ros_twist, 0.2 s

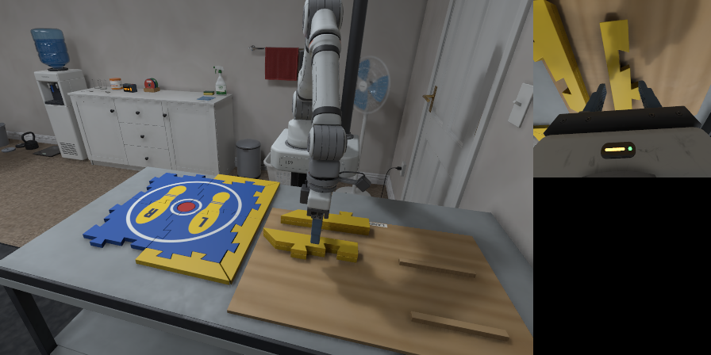R 617 115 75, 0 -1 -100, 100 1 0, 58. Base. Camera 1198 147 502, -86 -24 -45, -27 96 0

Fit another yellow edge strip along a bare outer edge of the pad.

twist: {linear: {x: -0.004, y: 0.001, z: -0.017}, angular: {x: 0.00, y: 0.00, z: 0.00}}
gripper: {position: 0.058}
cmd_vel: {linear: {x: 0.000, y: 0.000}, angular: {z: 0.00}}
